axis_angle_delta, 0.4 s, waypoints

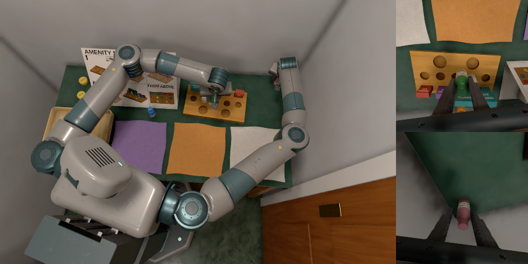R 850 -427 52, 37 -7 -93, 21 98 0, 47. L 585 -147 127, 18 9 -98, -40 92 1, 31. Base. Camera 57 -270 1161, 32 12 -94, 35 -94 0

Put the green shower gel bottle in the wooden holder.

right position: 0.0 0.0 0.0; rotation: -0.89 0.42 0.19 0.1
left position: 4.5 -1.0 -3.9; rotation: -0.52 -0.82 -0.25 0.6; gripper: 2.9
base: 0.0 0.0 0.0
